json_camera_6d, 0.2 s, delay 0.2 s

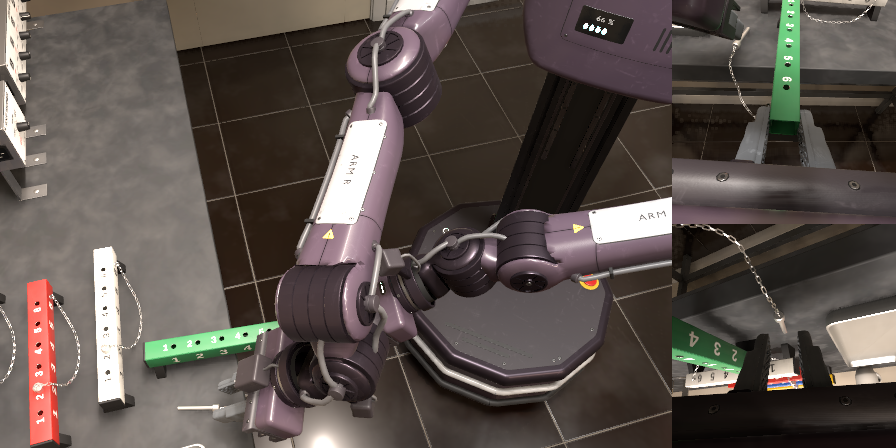R -129 211 759, -69 37 62, -8 82 -57, 24. L -23 132 824, -85 42 31, -19 -81 56, 24. Camera 1639, 1 -57 -82
{"right": {"position": [-0.129, 0.211, 0.759], "rotation": [0.722, 0.442, 0.533, -0.075, 0.815, -0.574], "gripper": 0.024}, "left": {"position": [-0.023, 0.132, 0.824], "rotation": [-0.486, -0.422, -0.765, -0.186, -0.805, 0.563], "gripper": 0.024}}

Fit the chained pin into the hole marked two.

{"right": {"position": [-0.142, 0.216, 0.774], "rotation": [0.750, 0.392, 0.533, -0.018, 0.817, -0.576], "gripper": 0.024}, "left": {"position": [-0.023, 0.132, 0.824], "rotation": [-0.483, -0.424, -0.766, -0.186, -0.805, 0.563], "gripper": 0.000}}
